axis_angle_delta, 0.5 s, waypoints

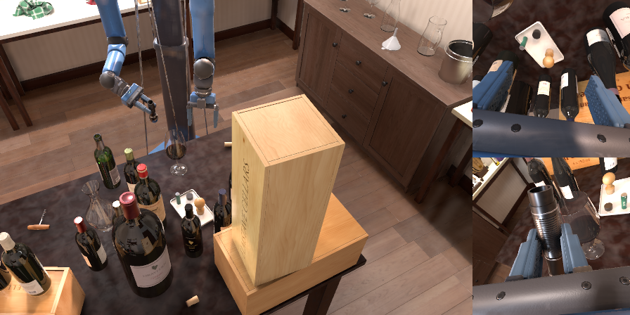R 389 28 1056, 31 88 -36, 86 -42 -29, 27. L 500 278 1095, 33 0 -94, -1 100 0, 94. Base. Camera 1704 550 2188, -68 -8 -73, -12 99 1

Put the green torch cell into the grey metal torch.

right position: 0.0 0.0 0.0; rotation: 0.79 0.58 0.20 0.1; gripper: 0.0
left position: 0.0 0.0 0.0; rotation: 0.96 0.30 0.00 0.5
base: 6.8 -2.6 -1.9
